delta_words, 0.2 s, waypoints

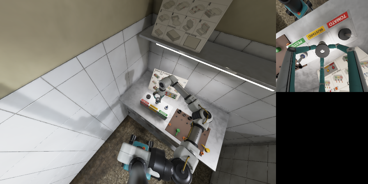R 216 892 466, 0 100 0, 8 0 100, 47, tips 0 -29 199, 27 15 199, -26 15 199. Base. Camera 1095, 0 85 53, 100 0 0

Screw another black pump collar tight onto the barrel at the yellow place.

R down 29 close 14t500510498i485492496m515491496 B500500500
